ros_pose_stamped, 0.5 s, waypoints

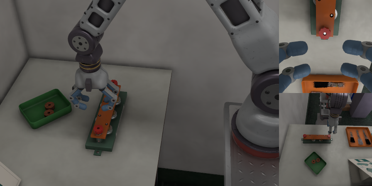R 713 -56 183, -1 0 -100, -100 -6 0, 44, tips 18 -30 130, 18 30 130, -18 30 131, -18 -30 130. Base. Camera 441 735 972, 13 -73 -67, -99 -16 -2
pose: {position: {x: 0.7130, y: -0.0561, z: 0.1825}, orientation: {x: 0.728, y: -0.686, z: -0.003, w: 0.000}}
gripper: {position: 0.0443}
thumb: {thumb_x: 0.0184, thumb_y: -0.0302, thumb_z: 0.1303}
index: {index_x: 0.0184, index_y: 0.0302, index_z: 0.1305}
middle: {middle_x: -0.0184, middle_y: 0.0296, middle_z: 0.1305}
ring: {ring_x: -0.0184, ring_y: -0.0302, ring_z: 0.1302}
base: {forward: 0.0000, left: 0.0000, turn_left: 0.000}

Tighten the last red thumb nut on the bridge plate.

finished: true
